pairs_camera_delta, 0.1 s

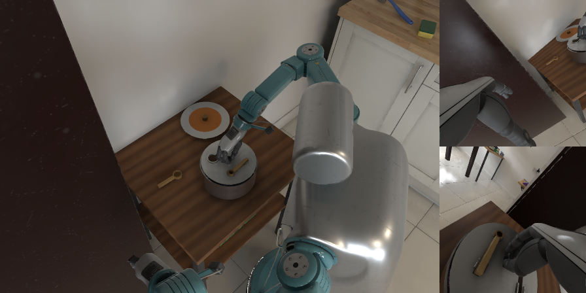R 34 42 1234, -1 62 79, -80 47 -37, 9, tips 15 34 124, 24 57 125, 6 60 125. L -130 293 756, 0 61 79, 75 52 -40, 96, tips 15 12 123, 21 -106 124, 4 -106 125. Base. Camera 1116, 0 -61 -79

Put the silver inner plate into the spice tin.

R: position x=+0 y=+3 z=+4 grip=-9 thumb thumb_x=+1 thumb_y=+14 thumb_z=-6 index index_x=-2 index_y=-7 index_z=-3 middle middle_x=+0 middle_y=-9 middle_z=-4 | L: position x=+0 y=+0 z=+0 | base forward=+0 left=+0 turn_left=+0.0
